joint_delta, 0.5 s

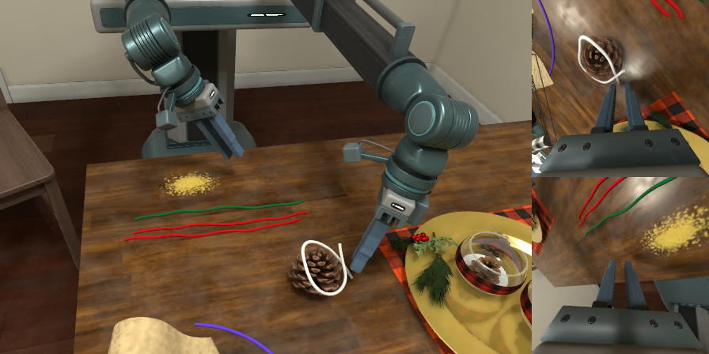R joints 0 94 102 31 -84 -147, 672 -50 63, 11 51 -85, -55 -68 -48, 16. L joints -1 217 238 16 -83 54, 933 95 38, 11 -28 -95, -80 55 -25, 15. Torso joints 538. Camera 1261 -184 542, -71 25 -66, 26 96 8

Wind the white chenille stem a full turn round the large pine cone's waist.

L520502499503494481500
